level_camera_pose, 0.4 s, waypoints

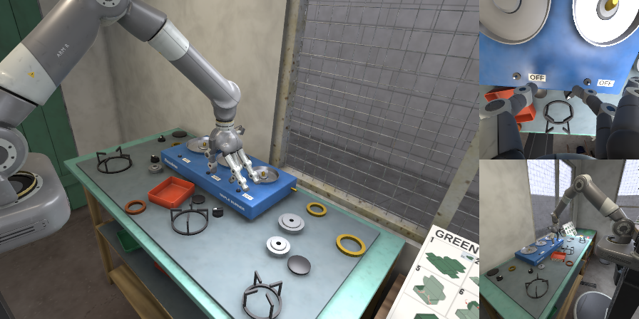R -30 526 851, 1 100 -1, 75 -1 -66, 66, tips 0 -54 176, 30 123 159, 0 35 178, -30 125 157. Base. Camera 1515, 2 48 88, 100 -5 0
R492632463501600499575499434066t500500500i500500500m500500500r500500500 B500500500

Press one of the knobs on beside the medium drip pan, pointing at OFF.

R490633450501600500559499419039t500518500i500502498m500489500 B501500500
